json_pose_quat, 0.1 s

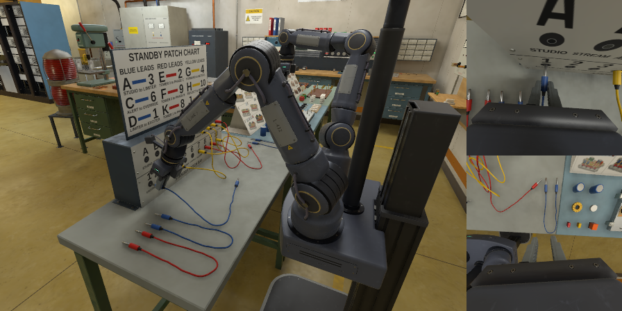R 340 -421 312, 0 0 -100, 14 -99 0, 25. L 564 232 79, 45 0 -90, 0 -100 0, 13. Base. Camera 19 797 544, 39 -81 -43, -90 -44 1
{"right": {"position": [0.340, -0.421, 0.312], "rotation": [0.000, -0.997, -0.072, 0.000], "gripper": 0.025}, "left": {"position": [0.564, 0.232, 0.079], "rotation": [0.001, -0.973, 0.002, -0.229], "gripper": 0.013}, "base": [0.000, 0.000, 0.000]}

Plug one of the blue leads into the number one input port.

{"left": {"position": [0.581, 0.233, 0.079], "rotation": [-0.001, -0.973, 0.002, -0.231], "gripper": 0.000}}
